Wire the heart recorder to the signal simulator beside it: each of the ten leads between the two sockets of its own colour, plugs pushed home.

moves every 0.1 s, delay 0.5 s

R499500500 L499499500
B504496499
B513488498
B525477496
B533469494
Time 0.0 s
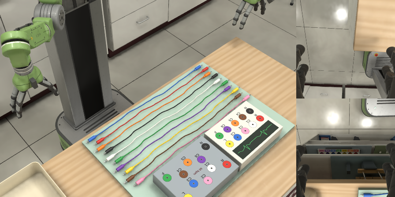C549 R401746462500600500574500568126t518426647i518574647m482574647r482426647e408711533 L607746578500600500426500432126t518574647i518426647m482426647r482574647e536710591

B534467494
B528473495
B516485497
L499499510
hold
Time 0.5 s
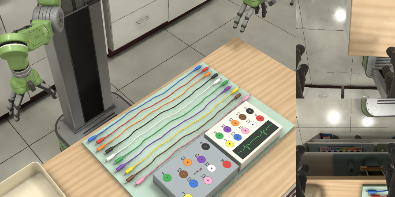C549 R399746449500600500574500567126t518426647i518574647m482574647r482426647e408711521 L607746562500600499426500433126t518574647i518426647m482426647r482574647e536710578

hold
hold
hold
hold
hold
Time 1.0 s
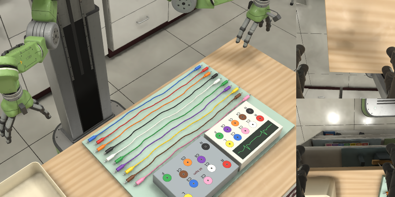C549 R398747439500600500575500566126t518426647i518574647m482574647r482426647e407711512 L607746552500600500425500434126t518574647i518426647m482426647r482574647e535710567

hold
hold
hold
R499498499t500503500i500497500m500497500r500503500 L500498501500508500500t500497500i500504500m500504500r500496500
R499498494500499500500t500509500i500491500m500491500r500509500 L501497498500518500500t500491500i500509500m500509500r500491500
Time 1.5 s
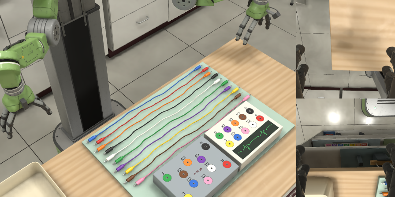C549 R398747439500600501575500566126t518426647i518574647m482574647r482426647e407711511 L607746551500600500425500434126t518574647i518426647m482426647r482574647e536710567

R499497490t500512500i500488500m500488500r500512500 L501495497500531500500t500488500i500512500m500512500r500488500
R499495489500498500500t500510500i500489500m500489500r500511500e499491491 L501493498500540500500t500489500i500511500m500511500r500489500e501497500
R499493489500498500500t500508500i500489500m500489500r500511500 L501493499500546500500t500492500i500511500m500511500r500489500
R499492489500498500500t500506500i500489500m500489500r500511500 L502492499500549499500t500494500i500511500m500511500r500489500
R500492489500498500500t500505500i500489500m500489500r500511500 L502492498500550500500t500495500i500511500m500511500r500489500
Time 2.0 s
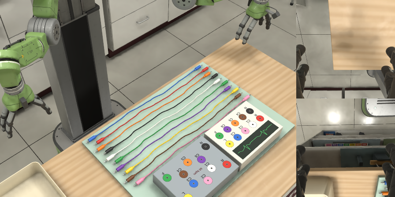C549 R398746439500600500574500567119t518432647i518568647m482568647r482432647e407711511 L607746552500600500415500447119t518568647i518432647m482432647r482568647e536709567

R501493488499498500500t500506500i500489500m500489500r500511500 L501493498500550500500t500495500i500511500m500511500r500489500
R502494487499498500500t500507500i500489500m500489500r500511500 L501492496500550500500t500493500i500511500m500511500r500489500
R503493487500498500500t500508500i500489500m500489500r500511500 L500493496500550500500t500492500i500511500m500511500r500489500
R503493487500498499500t500508500i500489500m500489500r500511500 L500492495500550500500t500491500i500512500m500512500r500488500
R504493487500498499500t500509500i500488500m500488500r500512500 L500493495499550500500t500491500i500512500m500512500r500488500
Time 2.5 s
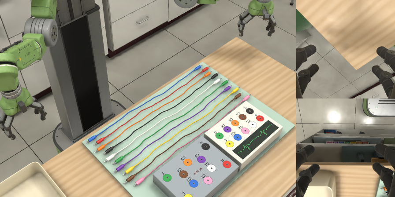C549 R398743434499600501572500569092t518444647i518552647m482552647r482448647e406706505 L609743551500600500402500519092t518556647i518448647m482448647r482552647e537706566

R504493487499498500500t500509500i500488500m500488500r500512500 L500492495499550500500t500491500i500512500m500512500r500488500
R505493488500498500500t500508500i500487500m500487500r500513500 L500493495500550500500t500492500i500512500m500512500r500488500
R506493488500498500500t500511500i500487500m500487500r500513500 L500493494500550499500t500489500i500513500m500513500r500487500
R507493487500498500500t500512499i500487499m500487499r500513499 L500493494500550499500t500488500i500513500m500513500r500487500
R508493487499498500500t500512499i500494499m500494499r500506499 L499492494500550500500t500488500i500506500m500506500r500494500
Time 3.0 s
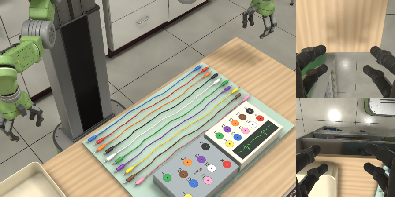C549 R401739426500600500570500572062t518457647i518534647m482534647r482466647e406704498 L609739549500600499460500592061t518543647i518466647m482466647r482534647e538701565

R508493487499498500500t500513500i500495500m500495500r500505500 L499492493500550500500t500487500i500505500m500505500r500495500
R508493488500498500500t500512500 L498493492500548500500t500493499i500502499m500502499r500498499
R508493489500498499500t500503499i500492498m500492498r500508498 L498494493500544500500t500491497i500516494m500516494r500484494
R507495491t500513494i500477490m500477490r500523490 L498494495500534500500t500497500i500501500m500501500r500499500
R504497494t500502500i500497499m500497499r500503499 L499496497500524499500t500495499i500506498m500506498r500494498
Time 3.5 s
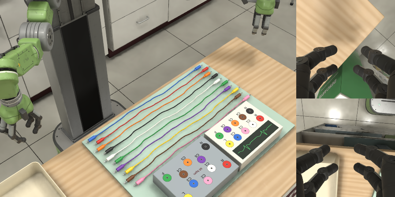C549 R404736420499600500567500574031t518472646i518519647m482519647r482481647e406701492 L610736546500600500539500592031t518528647i518481647m482481647r482519647e538695564

R502498497t500510497i500490496m500490496r500510496 L499497499500513499500t500486495i500515493m500515493r500485493
Rt500496503i500513505m500510504r500490504 L499499500t500501500i500497501m500497501r500503501
Rt500497502 Lt500503502i500492503m500492503r500508503
hold
hold
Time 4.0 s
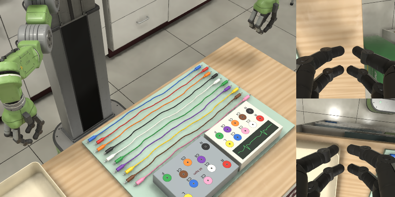C549 R408733414500600500565500576003t518486644i518505643m482508643r482492643e407698486 L610734542500600500589500545012t518516646i518489645m482489645r482511645e538690563

hold
R498500501 L498499500
R497499501 L497498500
Le498485500
Le499484500
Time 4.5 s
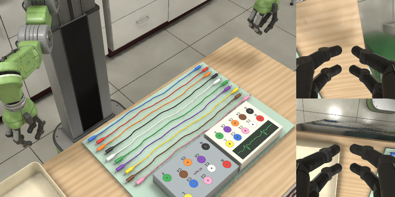C549 R409733414500600500565500576016t518484646i518516646m482516647r482484647e407698486 L610734542500600500590500544016t518517647i518484646m482484646r482516646e537690562

hold
Le500488500
Le500488500
Le500488500
R502498499501496502500 L500498498501503501500
R508497495503490504500 L501496493504509502500
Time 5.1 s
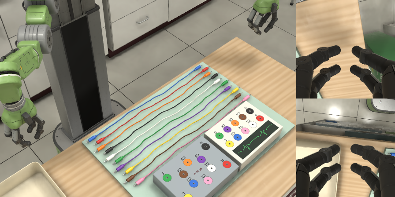C549 R408733414500600500565500576017t518484647i518516646m482516647r482484647e407698486 L609733542500600500590500544017t518517647i518484646m482484646r482516646e537689562

R517494489505482508500 L503493485509517503500
R527492484506474512500 L504491477514525504500
R534489481506468515500 L505489471518530503500
R537489480505465517500 L505488468519533501500
R538489481504465518500 L504488468520533499500e500485463
R538490483501465519500 L502488468520533497500e493493464
R538490485498467519500e519497496 L500490469520531494500e487505467
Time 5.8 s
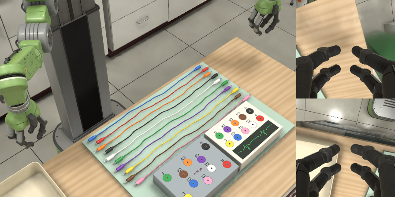C549 R413731411492600505551500586017t518484647i518516646m482516647r482484647e411691480 L610732538497600509596500529017t518517647i518484646m482484646r482516646e541682556

R539491486496467519500e518499500 L499491469520530491500e481511471
R540493487494469520500e517498502 L498493469519529489500e476516476
R541494487492470520500 L498494468519529487500
R541496488489471519500e522524513 L497496470518528485500e483512490
R540496489486471518500 L496497470516527483500
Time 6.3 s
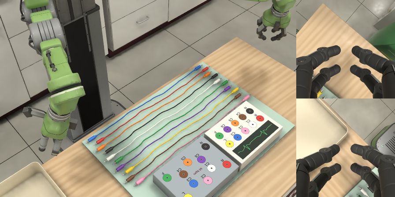C549 R431726401459591496492500600017t518484647i518516646m482516647r482484647e427684473 L613726522512590541596500471017t518517647i518484646m482484646r482516646e540675538

R538498490484471517500 L495497471515527482500
R536498491483472516500 L494498473513526480500
R535499491481473514500 L495498475511525479500
R534499491480473512500 L496499476509525478500
R533500491479473510500 L497500477507526478500
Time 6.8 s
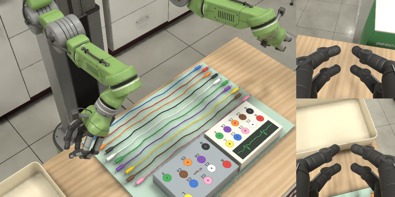C549 R454722392442567454437500578017t518484647i518516646m482516647r482484647e438689478 L615722505558564551566500425017t518517647i518484646m482484646r482516646e525683530

R532500491479473508500 L497500478505526478500
R530500491478473505500 L497499480503527478500
R528499491478472503500 L497498481500527478500
R527500491479472501500 L498499483498527479500
R525499490479471500500 L499498484496528479500
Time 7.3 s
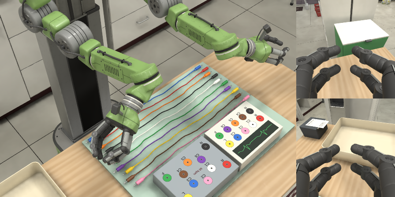C549 R474720385462532413408499540017t518484647i518516646m482516647r482484647e437702488 L613721490593528525526500404017t518517647i518484646m482484646r482516646e510701537

R523499489481473498500 L500500485495527482500
R519501490485476497500 L501502487495524486500
R516500490487478496500 L502502489495522489500
R513503491491480497500 L502504491497519494500
R511506492496482498500 L501508494501515500500
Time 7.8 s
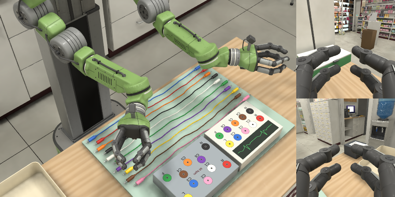C549 R490719381502499400400500498017t518484647i518516646m482516647r482484647e429714493 L612719479599495484484500401017t518517647i518484646m482484646r482516646e503715551

R510507493500484499500 L501510496503512504500
R509507493501485500500 L500511496504512506500
R508510495505487503500 L500513497506510509500
R504517497513492508500 L499516500511505515500
R500521500519497513500 L497516503515501519500
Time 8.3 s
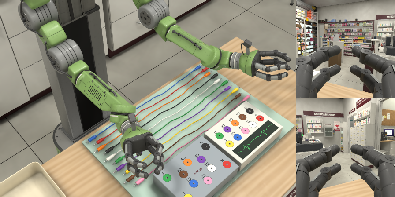C549 R503720376542476412410499457017t518484647i518516646m482516647r482484647e427723489 L612721470582476448446500416017t518517647i518484646m482484646r482516646e505724556

R496517506524499516500e496491505 L492512506518500522500e498497502
R493512511527499519500e498493503 L488508509520500525500e501491499
R490505514528500520500 L485501512522501526500
R489501516528499521500 L483498514523502527500
R487497518528496521500 L483496515523506525500
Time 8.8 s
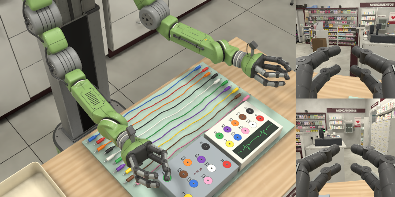C549 R506728373558494419418500442017t518484647i518516646m482516647r482484647e425725487 L613729469577502436436500423017t518517647i518484646m482484646r482516646e504726559

R486495519527492521500 L483496514522512523500
R486497519524485521500 L483499513522519520500
R488499518520477520500 L484500512521525517500
R490501517516471519500 L485502511519530513500
R491502516513468519500 L486503509518533510500
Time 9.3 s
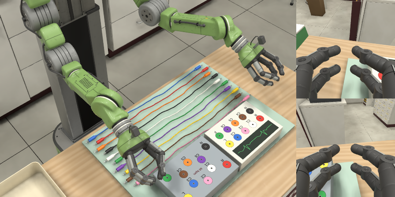C549 R502732380552550431420500440017t518484647i518516646m482516647r482484647e426720485 L605732475563555445434500425017t518517647i518484646m482484646r482516646e508719556

R492504516511467518500 L486504508518534508500
R493504516508465517500 L485504507517536505500
R493506517505463517500 L485506507516537503500
R493507518503462516500 L484507507515537501500
R493508518501462516500 L483507508515537498500
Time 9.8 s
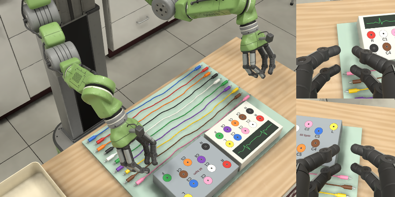C549 R496733389547582467444499417017t518484647i518516646m482516647r482484647e430707472 L597733480526583451411501455017t518517647i518484646m482484646r482516646e522707551

R492509519499462516500 L482509509515537496500
R491512520496462515500 L482512510514537494500
R490516520494463514500 L482516510513537493500
R491524517494470512500e506508512 L484524509510531494500
R493531513495478509500e503511513 L488531508507522495500
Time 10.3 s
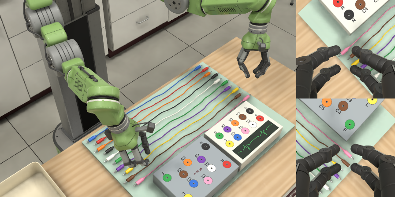C549 R492737398530596500504499400017t518484647i518516646m482516647r482484647e436696463 L589737484496596472401501516017t518517647i518484646m482484646r482516646e530697544

R496532508497487505500e501514508 L493532505504512497500e494515500
R499527503 L497526502
R500515500 L500514500
L499507501
hold
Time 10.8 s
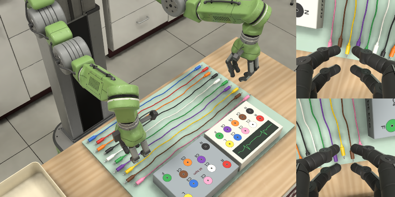C549 R487746407504600502561500421017t518484647i518516646m482516647r482484647e440699468 L581746489497600496429500570017t518517647i518484646m482484646r482516646e524702541

hold
hold
R499499501
hold
R500499501 L499499501
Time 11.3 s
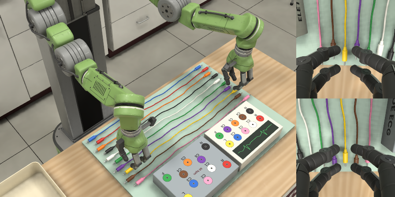C549 R487756408501600501567500426017t518484647i518516646m482516647r482484647e440703469 L580756490498600499434500575017t518517647i518484646m482484646r482516646e523705541

hold
hold
hold
R499508502 L500508500500500499500
R499516502500501499500 L500517499500501499500
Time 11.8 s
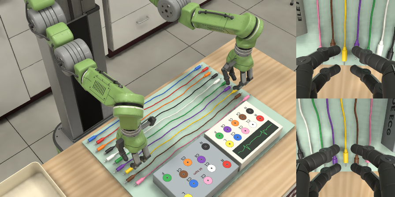C549 R487755408501600501567500425017t518484647i518516646m482516647r482484647e440703469 L580756490498600499434500575017t518517647i518484646m482484646r482516646e523705541

R498521501 L499521499
R499520500500501500500 L499519499
R499518501 L499517500
R499514502 L499514501
R499507501 L499508501
hold
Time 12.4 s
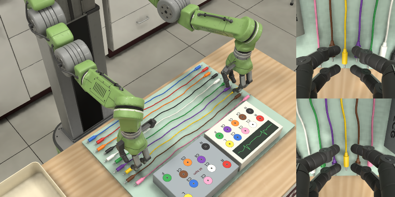C549 R487761408502600501566500425017t518484647i518516646m482516647r482484647e439705470 L580761490499600499434500575017t518517647i518484646m482484646r482516646e523707541

hold
Rr500499500
Lr500501501
Rm500501500
Li500499501
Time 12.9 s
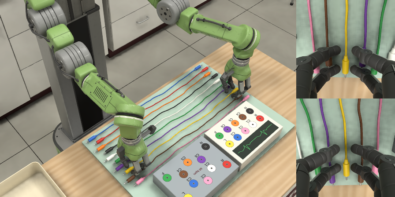C549 R487766409501600501566499425017t518484647i518516646m482516647r482484646e439706470 L580766489500600498434501575016t518517647i518484646m482484646r482516646e522708541

Rr500499501 Lt500499500m500499501
R499502501t500503500i500498500m500498501r500501501 Lt500497500i500502501m500502501r500498501
Rt500505500i500495500m500496500r500504500 Lt500495500i500505500m500504500r500496500
Rr500504500 Lt500495500i500506500m500505500r500495500
Rt500505500i500495500m500495500r500505500 Lt500495500i500507500m500506500r500494500
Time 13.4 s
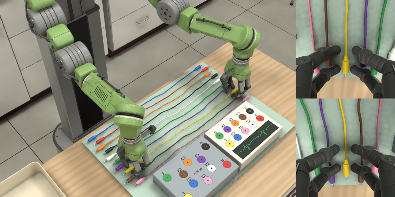C549 R487766408501600501566500425017t518484647i518516646m482516646r482484646e440706470 L580766489500600499434501575017t518517647i518484646m482484646r482516646e523708541

Rt500505500i500495500m500495500r500505500 Lt500495500i500506500m500506500
Rt500505500i500495500m500495500r500505500 Lt500495500i500506500m500506500r500494500
Rt500505500i500495500m500499500r500506500 Lt500495500i500505499m500501499r500493499
Rt500505500i500495500m500501500 Lt500494500i500507499m500500499r500498499
Rt500505500i500494500r500507500 Lt500494499i500507499
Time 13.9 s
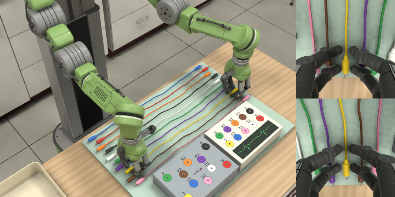C549 R487766409501600501566500425006t518490647i518511647m482513647r482485647e440706470 L580766489500600499434501575004t518510647i518490647m482488647r482515647e523708541

Rt500506499i500493499r500507499 Lt500497499i500504499m500502500r500497499
Rt500506499i500492499r500508499 Lt500493497i500509496m500508498r500492498
Rt500503498i500496498r500509498 Lt500490495i500513493m500512495r500488495
Rt500506498i500493497m500495499r500506498 Lr500488496
Rt500510495i500488494m500489496r500510495 Li500512494
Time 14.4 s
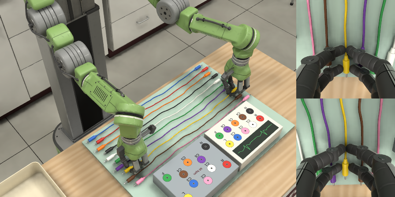C549 R487766409501600501565500424000t518494648i518508648m482512647r482486648e440706470 L580766489500600499434501575000t518507648i518493648m482489647r482514647e523708541

Rt500511495i500486494m500487495r500511495
hold
hold
hold
hold
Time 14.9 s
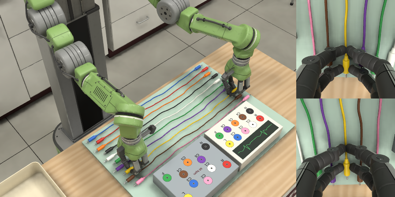C549 R487766408501600501566500425000t518494648i518507648m482513647r482490647e440706470 L580766489499600498434501575000t518507647i518494647m482490647r482512647e523708541

hold
hold
hold
hold
hold
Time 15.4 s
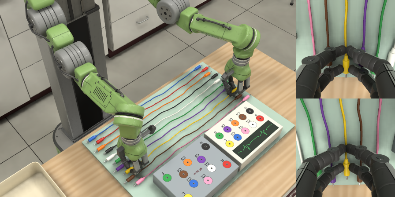C549 R487766408502600501566499425000t518494648i518507648m482512647r482490647e440706469 L580766489499600498434501575000t518507647i518494647m482490647r482512647e523708541

R499502501 L499502501
R500496502 L498496501
R501489502 L498489500
R502483502 L497483499m500511496
R500482503 L497482500
R499488503 L497488501
R499495502
hold
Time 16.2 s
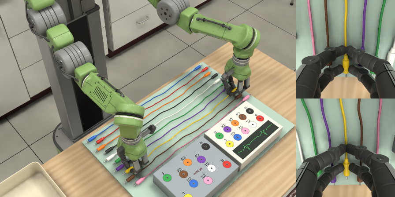C549 R487764408501600501566500425000t518495648i518506648m482512647r482490647e439706470 L580764489499600499434500575000t518507647i518494647m482490647r482512647e522708541

hold
hold
hold
hold
R502491498500505500500 L498491496500496500500
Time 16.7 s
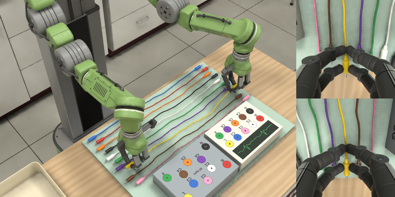C549 R488760409501600501566500425000t518495648i518506648m482512647r482490647e440704470 L579760489499600499434500575000t518507647i518494647m482490647r482512647e522706541

R507482494500510500500 L498483489500491500500
R513472488501517499500 L499472481499484500500
R517466484501523497500 L499466475498479501500
R519465481502527495500 L500465472496476503500
R518469481503527493500 L500468473494475504500
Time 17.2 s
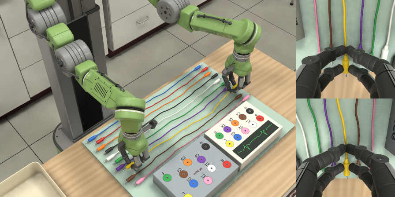C549 R488759409501600501564500423000t518495648i518506648m482512647r482490647e440704469 L579759488499600499433500574000t518507647i518494647m482490647r482512647e522706541

R517472481502527491500 L500472475492475504500
R516473481501527490500 L499474476490475504500
R516474482501527489500 L499475477489475503500
R516476482500527489500 L500476478489475502500
R515478482498527489500 L500477478489475501500
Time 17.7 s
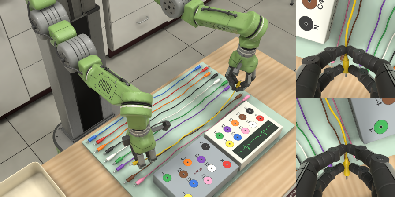C549 R497744400508600503529500404000t518495648i518506648m482512647r482490647e446690461 L579744475497600493411500545000t518507647i518494647m482490647r482512647e526694534

R515478482497526489500 L499479478488475500500
R515480483496526489500e501497499 L498480477487476499500e492508499
R516480484495526488500 L497481477487477498500
R516483486493525487500 L495482475487477496500
R517483486491524487500 L493484473486478494500
